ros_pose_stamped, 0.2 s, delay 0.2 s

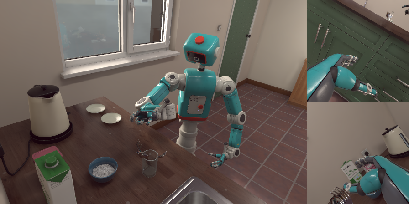R 486 -288 1118, 98 -21 5, -22 -97 11, 43, tips 10 4 82, 16 57 83, 5 57 83, -6 26 44, -14 26 39. L 216 100 714, -7 -99 -10, -100 7 2, 63, tips 10 8 81, 14 -69 82, 3 -70 83, -8 -70 80, -19 -69 68. Camera 1059 -255 1497, -89 1 -46, -2 100 6
right_pose: {position: {x: 0.4863, y: -0.2883, z: 1.1183}, orientation: {x: 0.690, y: -0.034, z: 0.713, w: 0.118}}
right_gripper: {position: 0.0429}
right_thumb: {thumb_x: 0.0102, thumb_y: 0.0045, thumb_z: 0.0818}
right_index: {index_x: 0.0158, index_y: 0.0574, index_z: 0.0831}
right_middle: {middle_x: 0.0046, middle_y: 0.0573, middle_z: 0.0826}
right_ring: {ring_x: -0.0064, ring_y: 0.0265, ring_z: 0.0436}
right_little: {little_x: -0.0140, little_y: 0.0260, little_z: 0.0395}
left_pose: {position: {x: 0.2158, y: 0.1001, z: 0.7144}, orientation: {x: 0.511, y: -0.538, z: 0.453, w: 0.495}}
left_gripper: {position: 0.0634}
left_thumb: {thumb_x: 0.0099, thumb_y: 0.0076, thumb_z: 0.0813}
left_index: {index_x: 0.0139, index_y: -0.0694, index_z: 0.0821}
left_middle: {middle_x: 0.0026, middle_y: -0.0697, middle_z: 0.0827}
left_ring: {ring_x: -0.0083, ring_y: -0.0703, ring_z: 0.0802}
left_little: {little_x: -0.0186, little_y: -0.0686, little_z: 0.0676}

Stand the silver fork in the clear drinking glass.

right_pose: {position: {x: 0.4190, y: -0.2947, z: 1.1636}, orientation: {x: 0.690, y: -0.034, z: 0.713, w: 0.118}}
right_gripper: {position: 0.0436}
right_thumb: {thumb_x: 0.0103, thumb_y: 0.0041, thumb_z: 0.0818}
right_index: {index_x: 0.0158, index_y: 0.0577, index_z: 0.0831}
right_middle: {middle_x: 0.0045, middle_y: 0.0575, middle_z: 0.0826}
right_ring: {ring_x: -0.0064, ring_y: 0.0264, ring_z: 0.0432}
right_little: {little_x: -0.0134, little_y: 0.0261, little_z: 0.0390}
left_pose: {position: {x: 0.2157, y: 0.0999, z: 0.7145}, orientation: {x: 0.511, y: -0.538, z: 0.453, w: 0.494}}
